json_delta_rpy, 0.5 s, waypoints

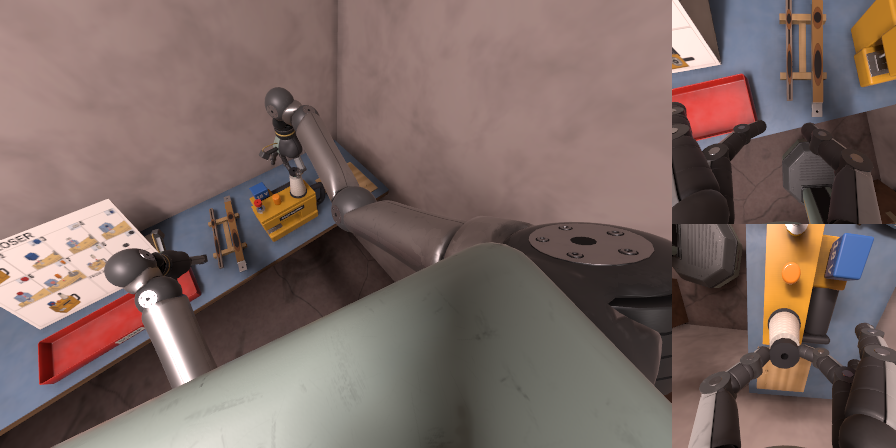R 693 -128 276, 0 1 -100, 92 38 0, 29, tips 0 -24 145, 23 84 142, 0 22 147, -23 84 142. L 526 266 202, 41 -4 -91, -10 -99 0, 40, tips 0 30 145, 23 -102 129, 0 -28 146, -23 -103 129. Base. Camera 120 -28 842, 47 -22 -85, -41 -91 0

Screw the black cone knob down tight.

{"right": {"position": {"x": -0.3, "y": -0.6, "z": 1.0}, "rotation": {"roll": -0.7, "pitch": 0.2, "yaw": -52.0}, "grip": 0.11, "thumb": {"thumb_x": 0.0, "thumb_y": 9.4, "thumb_z": -2.9}, "index": {"index_x": 0.0, "index_y": -4.8, "index_z": 2.7}, "middle": {"middle_x": 0.0, "middle_y": -17.8, "middle_z": -6.1}, "ring": {"ring_x": 0.0, "ring_y": -4.8, "ring_z": 2.7}}, "left": {"position": {"x": -0.5, "y": 0.0, "z": 0.1}, "rotation": {"roll": 0.0, "pitch": -0.1, "yaw": 0.0}, "thumb": {"thumb_x": 0.0, "thumb_y": 1.2, "thumb_z": -0.1}, "index": {"index_x": 0.0, "index_y": -0.5, "index_z": 0.4}, "middle": {"middle_x": 0.0, "middle_y": -0.6, "middle_z": -0.1}, "ring": {"ring_x": 0.0, "ring_y": 0.5, "ring_z": 0.6}}, "base": {"forward": -0.2, "left": 0.0, "turn_left": 0.0}}
